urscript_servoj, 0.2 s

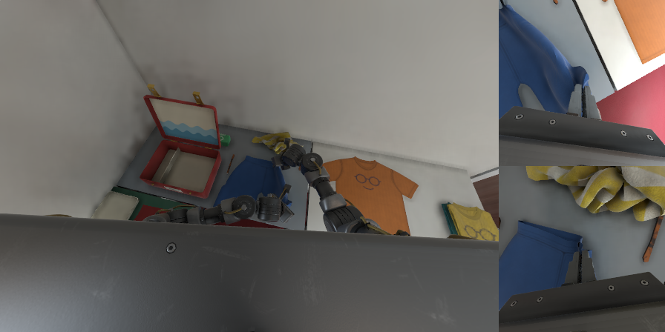R joints 19 6 -21 75 -34 -64 39, 562 -125 61, 34 17 -93, 28 -96 -7, 3. L joints 17 2 -72 96 -20 -68 50, 317 -143 104, 27 -43 -86, -74 -66 10, 4. Torso joints 910. Base. Head 3 61. Camera 116 3 828, 48 3 -88, 5 -100 0
servoj([0.3318, 0.1000, -0.3637, 1.3100, -0.5883, -1.1256, 0.6791]) # right
rq_move(247) # right
servoj([0.2932, 0.0404, -1.2523, 1.6724, -0.3563, -1.1806, 0.8690]) # left
rq_move(245) # left
set_torso([0.910])
set_base([0.000, 0.000, 0.0000])
set_head([0.0533, 1.0659])

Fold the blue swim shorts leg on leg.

servoj([0.3346, 0.0600, -0.3363, 1.3116, -0.5700, -1.1749, 0.7220]) # right
rq_move(251) # right
servoj([0.2448, 0.0718, -1.1887, 1.7707, -0.3365, -1.2809, 0.9222]) # left
rq_move(242) # left
set_base([0.000, 0.000, -0.0005])
